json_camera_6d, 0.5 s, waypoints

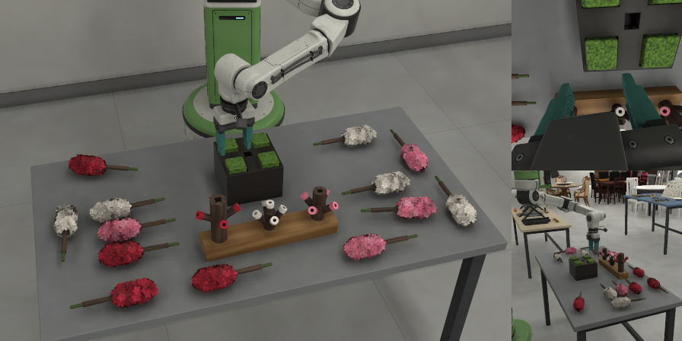R -56 -64 1822, -1 77 64, 91 -25 32, 62. Base. Camera 2005, 1 -77 -63
{"arm": {"position": [-0.056, -0.064, 1.822], "rotation": [-0.407, -0.586, 0.701, 0.913, -0.249, 0.322], "gripper": 0.062}, "base": [0.000, 0.000, 0.000]}

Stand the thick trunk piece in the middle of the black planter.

{"arm": {"position": [-0.076, -0.026, 1.708], "rotation": [-0.725, -0.446, 0.525, 0.689, -0.457, 0.563], "gripper": 0.062}, "base": [0.000, 0.000, 0.000]}
